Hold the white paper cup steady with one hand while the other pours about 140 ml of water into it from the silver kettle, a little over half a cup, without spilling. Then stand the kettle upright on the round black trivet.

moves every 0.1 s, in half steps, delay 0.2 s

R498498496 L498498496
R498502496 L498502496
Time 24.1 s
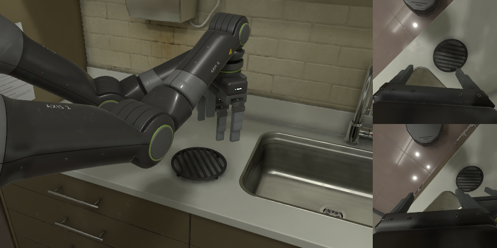C528 R518596427500600500462500593110e478568371 L515618465500600500462500593110e448588446

R498516496e506510500 L498514496e506512502
R496532494e506530500 L498532496e506530502
R498544496e506538500 L498544498e504538500
R498550498e504538498 L500550498e502538500
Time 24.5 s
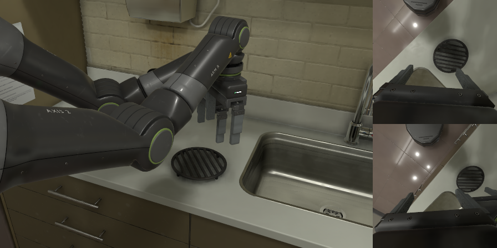C528 R518600427500600500462500593110e478572371 L515622465500600500462500593110e448592446

R498548496e504538498 L498548498e504538500
R498542494e506536498 L496542496e504538500
R498538494e506534500 L496536496e504534500
R498536496e506532500 L498534496e506532500
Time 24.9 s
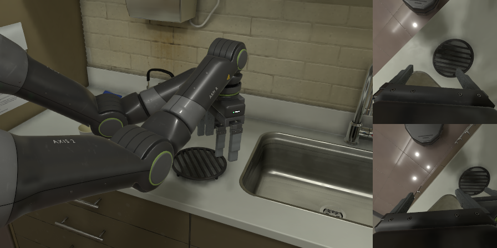C528 R519611427500600500462500593110e477582371 L515633465500600500462500593110e448602446

R498528496e508528500 L500526496e508530502
R498512496e510516500 L498512498e508518504
L498500498
hold
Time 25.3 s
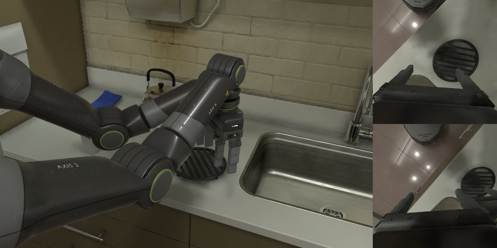C528 R519617427500600500462500593110e478589371 L515640465500600500462500593110e448609447

hold
hold
R500502494504506502490 L490506510498496500490
R502504492506512506500 L482512526494490500500
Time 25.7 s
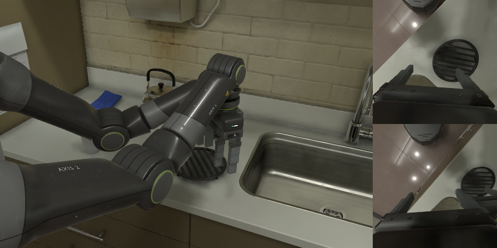C528 R518617427500600500462500593110e478589371 L515639465500600500462500593110e448609447

R502506490510518508500 L470518544488484500500
R504506488512522510500 L460520556484478498500
R504506484514526514500 L451520562484474498500
R504504482516530516500 L447516566482472498500
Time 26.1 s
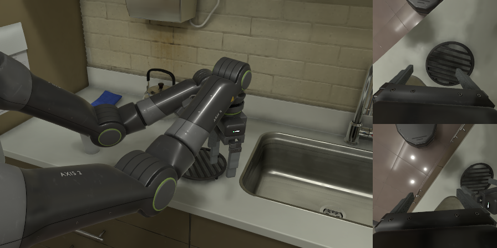C528 R520618425495600507475492597100e480592368 L509643474501600491452508587110e442609455

R506506480514530516500 L445512566482470498500
R506504482514530516500 L443508564482470498500
R506504482514530518500 L439506561482472500500
R506504482514530518500 L435504559484472500500
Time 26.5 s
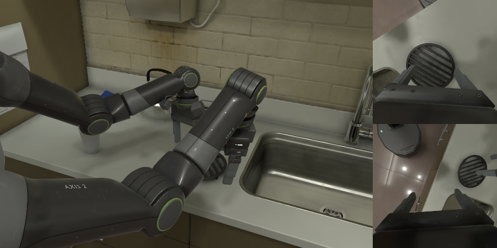C528 R521619422486597521500479598100e483597362 L497647490505597478434520572100e430608469

R506504482514530516500 L428504555484472500500
R506504484514528516500 L422504553482472502500
R506504486516528516500 L416504551482472504500
R508504486516530516500 L414504547484474504500
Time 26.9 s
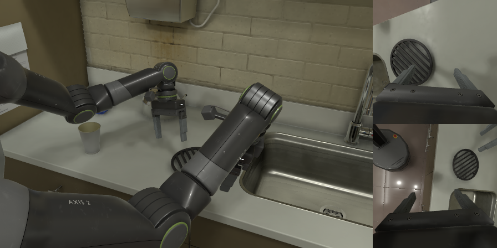C528 R523620419480592535525471592100e485603355 L482648503510594467420528553100e416605479

R506504486514530518500 L410502543484476504500
R508502488516528518500 L408498539484476504500
R508502488516528516500 L406496537484476504500
R508502488516528516500 L404494533486476506500
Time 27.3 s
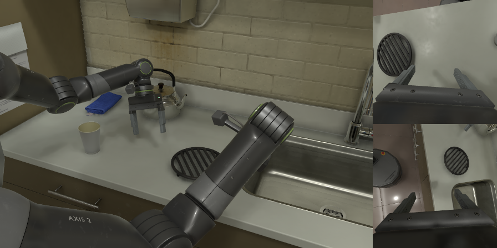C528 R525622417478582552552465578100e486609348 L460649514516589456410531530100e400601486

R508502490516528516500 L402492531486478506500
R510502488514530518500 L402488529486478506500
R510502488514530518500 L402484525486476504500
R512502488514528516500 L402482521486476504500
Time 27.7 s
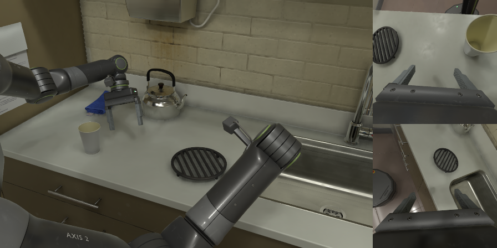C528 R527622415480574564570465562100e485614341 L441648521520585450405529512100e384596490

R512502486514528516500 L406478515484474504500
R512504486514530518500 L416474509482472504500
R512504486514530518500 L428474503480472502500
R514504486514530516500 L442478494480472500500
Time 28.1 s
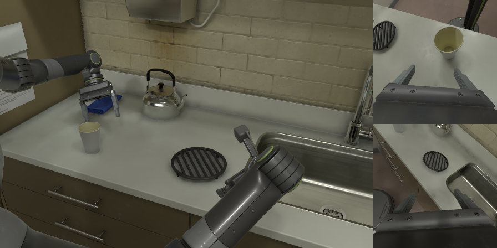C528 R530623413487565575586470541100e482620335 L421643525528579445404527489100e369588492

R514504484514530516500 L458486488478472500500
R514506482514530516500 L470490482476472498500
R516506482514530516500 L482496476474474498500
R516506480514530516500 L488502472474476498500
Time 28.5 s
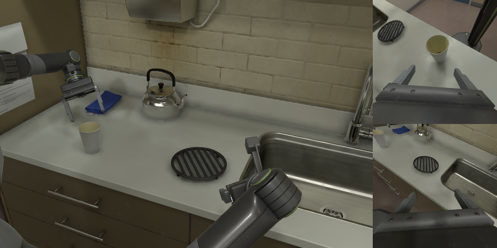C528 R533624410498555583596478517100e478625329 L411640524541569440409523464100e360585491

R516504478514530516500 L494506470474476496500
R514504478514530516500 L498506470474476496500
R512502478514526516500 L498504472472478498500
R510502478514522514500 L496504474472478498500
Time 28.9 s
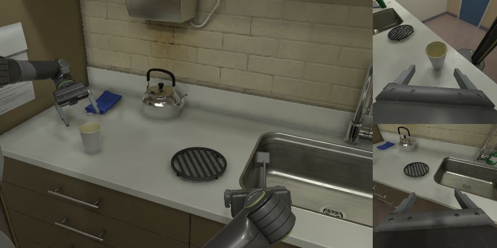C528 R537626406511547588599490492100e473630324 L410642519554555436419515444100e355588488

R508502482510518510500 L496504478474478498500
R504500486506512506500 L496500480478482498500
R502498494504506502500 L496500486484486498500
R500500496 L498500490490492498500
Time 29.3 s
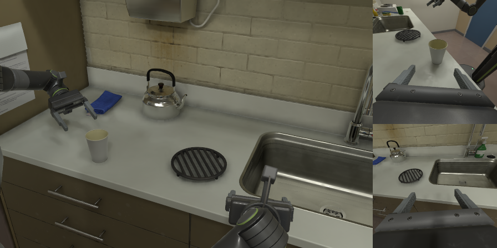C528 R539626402520541589598500478100e469632320 L409643514565541436429503430100e352591485

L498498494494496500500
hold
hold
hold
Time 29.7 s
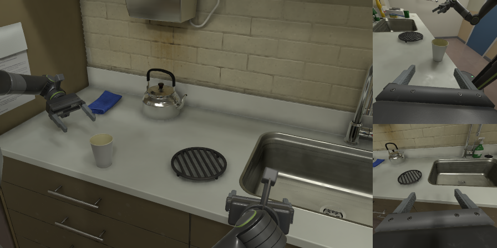C528 R539626402521541589597500477100e469633320 L409643514568538437432500427100e351592484

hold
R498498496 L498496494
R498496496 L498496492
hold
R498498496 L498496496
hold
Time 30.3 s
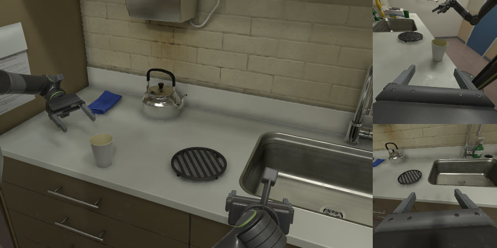C528 R539626402521541589597500477100e469633320 L409643513568538437432500427100e350592484

hold
L510496484
L522496466
L536496448
L547496436500500498500
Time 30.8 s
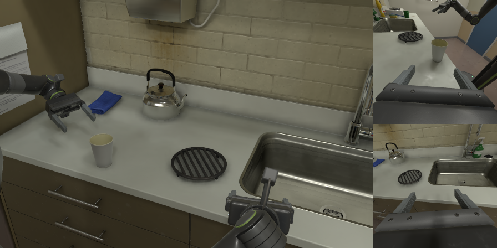C528 R539626402521541589597500478100e469633320 L410643511568538437432500427100e348591483

L557498428
L561502423
L555508434
L550516448502500500486
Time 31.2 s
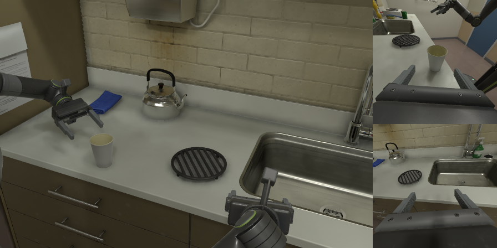C528 R539626402521541589597500477100e469633320 L422643497568537437432500427100e342591480

L546520456
L540520460
L532516466
L524510474
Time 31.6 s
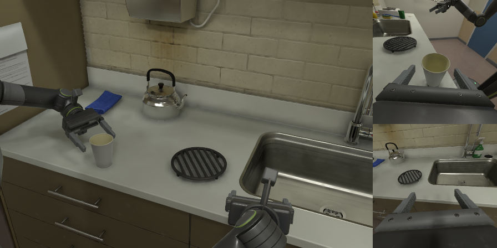C528 R539626402521541589597500477100e469633320 L433647486568538437432500427100e344598477

L510504486
hold
L498498498
L498498498500500500478
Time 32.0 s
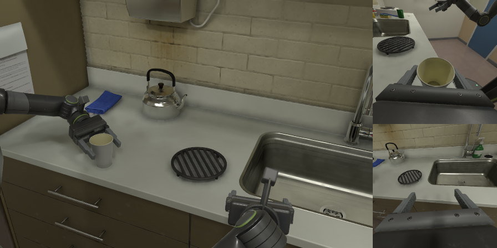C528 R539626402521541589597500477100e469633320 L437649482568538437432500427086e345601475

hold
hold
hold
hold
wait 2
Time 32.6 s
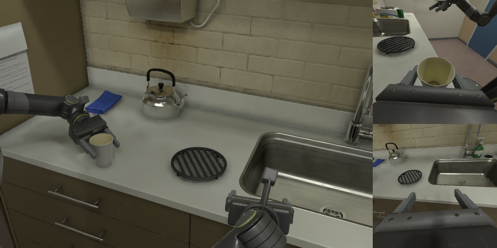C528 R539626402520541589597500478100e469633320 L437649482568538437432500427067e345601475

hold
L498490496
L498474496
L498466498
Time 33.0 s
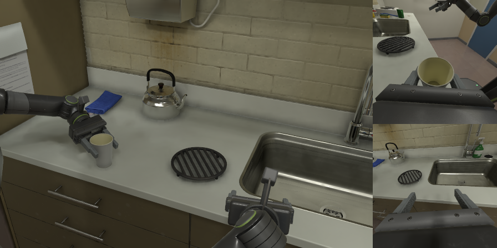C528 R539626402521541589597500478100e469633320 L437648482568538437432500427065e345601475

L500464498
L500474496
L498488496
hold
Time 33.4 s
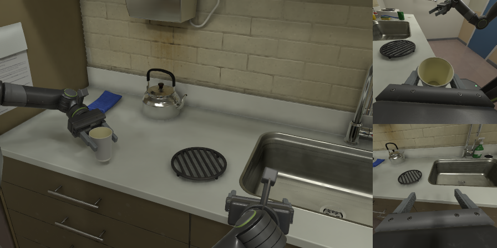C528 R539626402521541589597500478100e469633320 L437642482568538437432500427064e343595478

hold
L514492492500498500500
L532486484500494500500
L550480476500490500500
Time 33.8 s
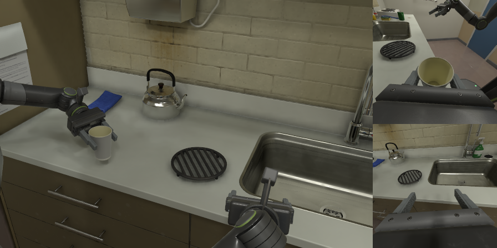C528 R539626402521541589597500478100e469633320 L438641481568538437432500427064e343595478

L566476469500486500500
L584474463500484500500
L594476459500482500500
L598484455500482500500
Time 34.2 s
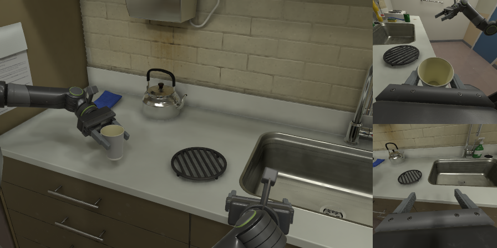C528 R539626402521541589597500477100e469633320 L456636474575538445441500419064e347600477

L600492455500482500500
L600500455500484498500
L598504455502484500500
L598506453502482500500
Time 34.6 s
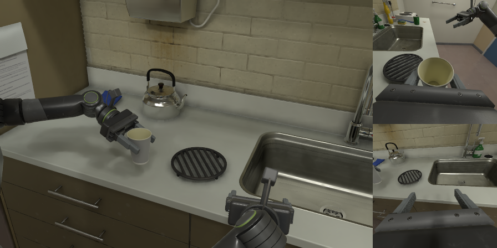C528 R539626402521541589597500477100e469633320 L475635466581537454450500413064e361617470

L598508455500482500500
L598510457500482500500
L598510457502480500500
L598508457502478502500
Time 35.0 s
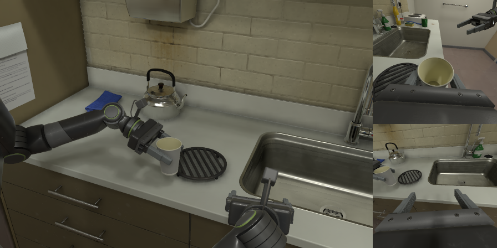C528 R539626402521541589597500477100e468633320 L498637456586537465462500407064e382632455

L598506459500478502500
L598506459500478500500
L598508459502476500500
L598508461502476500500
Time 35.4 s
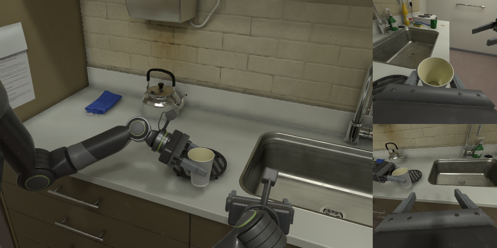C528 R539626402521541589597500477100e468633320 L520639447591537480478499402064e403638436

L596508463500476500500
L590512465500478500500
L580516467502480500500
L558520476502484500500
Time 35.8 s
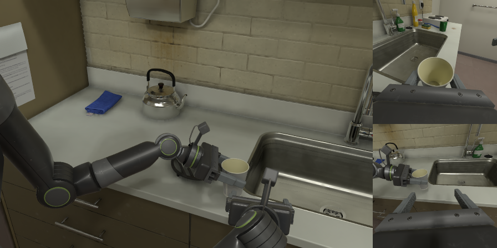C528 R539626402521541589597500477100e468633320 L542641439593537496496499400064e422635421

L534526486500490500500
L514528496
L500526502500498500536
L496514504
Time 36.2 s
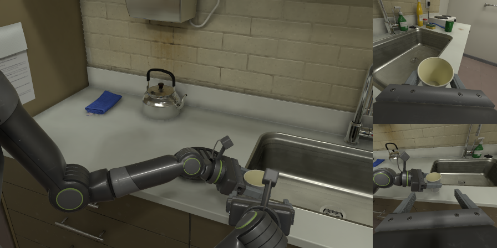C528 R539626401521540589597500477100e468633320 L552647435593537503503500400064e430632416

hold
hold
hold
hold
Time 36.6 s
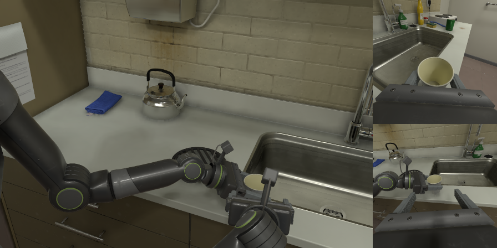C528 R539626402520540589597500478100e468633320 L552649435593537504504500400084e429632416

hold
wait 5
L496498502
hold
hold
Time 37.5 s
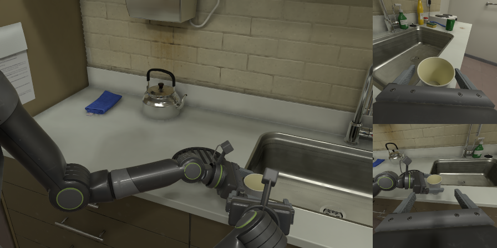C528 R539626402520540589597500477100e468633320 L552649436593537504504500400100e429632416

L498498500
hold
L496498500
L482492498
L464484498
L440476497
L422470501502502500500
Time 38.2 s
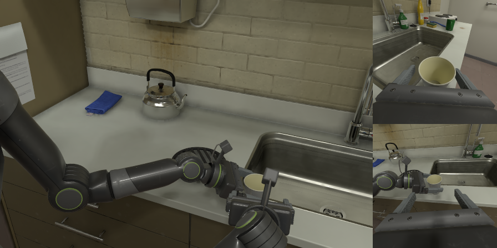C528 R539626402520540589597500478100e468633320 L548647436593537504504500400100e426634415

L422482523510510494500
L428500547516518490500
L437508567520520488500
L443504574522518486500
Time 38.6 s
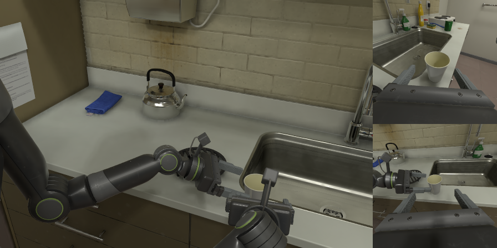C528 R539626401520540589597500478100e468633320 L534644439594535501499505400100e412639418

L443500576522514484500
L445494578524510482500
L451486584526504484500
L459480586528496484460
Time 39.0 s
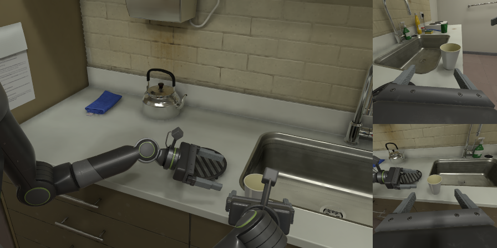C528 R539626402520541589597500478100e468633320 L521645455597525494488522403100e397639435

L465478584528490486460
L469478584528486488460
L473478580530482490500
L475476576530480490462
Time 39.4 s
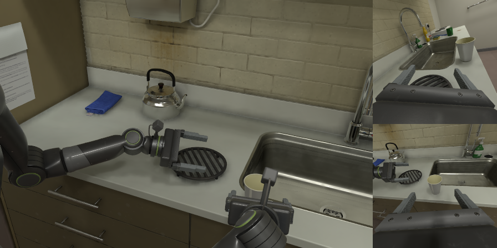C528 R539626402520541589597500478100e468633320 L512641475599515502495543410095e389636448

L477474570528478492500
L477476566528478494500
L477476562528478494500
L477474560528476494500
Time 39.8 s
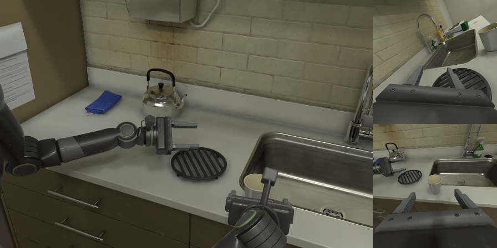C528 R539626402520541589597500478100e468633320 L507636492598506519511561422051e385633453

L478472558528476496500
L478472554528476496500
L476470552528476496500
L472470550526474496500
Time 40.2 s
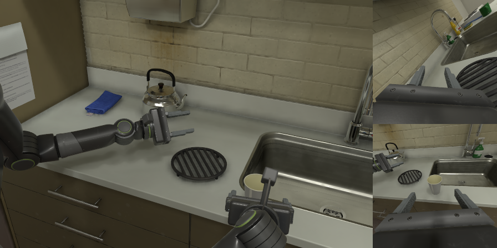C528 R539626402520541589597500478100e468633320 L501630508592495538528577443050e383631456

L470468550526474498500
L470466550526474498500
L468466552524474500500
L466468552522472500500
